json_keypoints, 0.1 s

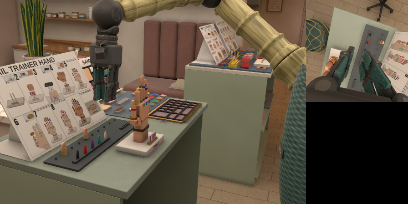R 715 7 200, 2 11 -99, 98 -18 0, 24. Camera 367 899 481, 21 -93 -30, -97 -23 2
{"arm": {"points": [713.4, -6.7, 319.5, 693.6, 10.5, 200.3, 737.1, 2.8, 200.2]}}

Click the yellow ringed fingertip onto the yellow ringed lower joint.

{"arm": {"points": [754.4, 11.4, 288.9, 733.1, 25.0, 169.3, 779.5, 16.7, 169.3]}}
